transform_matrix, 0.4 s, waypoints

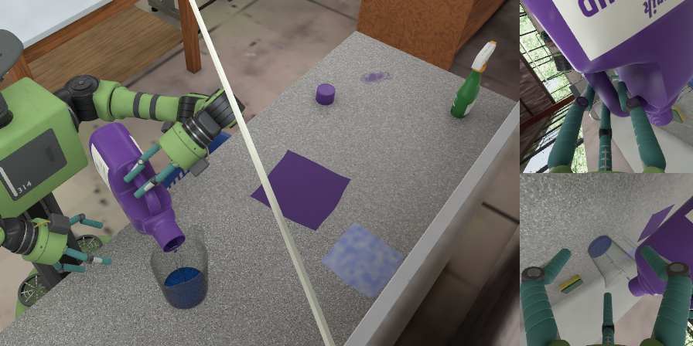R 431 -54 143, 39 59 -70, -62 74 28, 102. L 461 62 278, -29 -82 -49, 2 50 -86, 35. Camera 1033 -273 1070, -40 50 -77, 78 63 1
right matrix: -0.682 -0.617 0.393 0.431 -0.323 0.736 0.595 -0.054 -0.656 0.279 -0.701 0.143; gripper: 0.102
left matrix: -0.956 0.019 -0.292 0.461 0.261 0.505 -0.823 0.062 0.132 -0.863 -0.487 0.278; gripper: 0.035

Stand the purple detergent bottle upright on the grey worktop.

right matrix: -0.682 -0.617 0.393 0.431 -0.323 0.736 0.595 -0.055 -0.656 0.279 -0.701 0.143
left matrix: -0.961 0.052 -0.273 0.455 0.262 0.499 -0.826 0.064 0.093 -0.865 -0.493 0.277; gripper: 0.000
